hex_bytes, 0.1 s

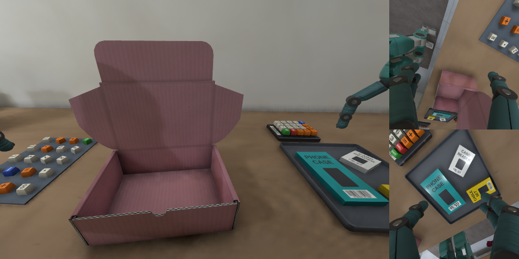R 378 138 260, 2 100 1, 81 -1 -58, 100, tips 0 -59 146, 12 58 147, -12 58 147. L -286 131 129, 23 97 8, -34 1 94, 126, tips 0 75 145, 12 -74 147, -12 -74 147. Base. Head 0 28. Camera 275, 0 47 88, 100 0 0

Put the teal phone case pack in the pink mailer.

7E87C682E80C7FD7352FD8008008008008008008007FB7F4800800800800800800000800800800800800800800800800800800800800800
